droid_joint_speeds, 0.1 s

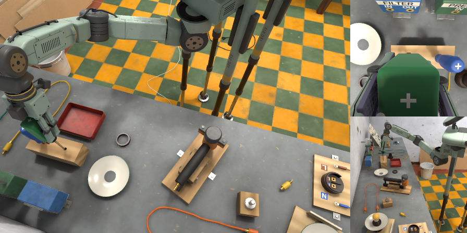R joints 38 101 -65 72 92 -102 4, 853 7 216, 22 14 -96, 53 -85 0, 42. Torso joints 604. Base. Camera 750 466 824, -32 -34 -89, -74 68 0

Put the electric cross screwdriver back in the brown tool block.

[0.08, -0.20, -0.08, 0.23, -0.11, 0.13, 0.07, 0.73, 0.011, 0.000, 0.000, 0.00]
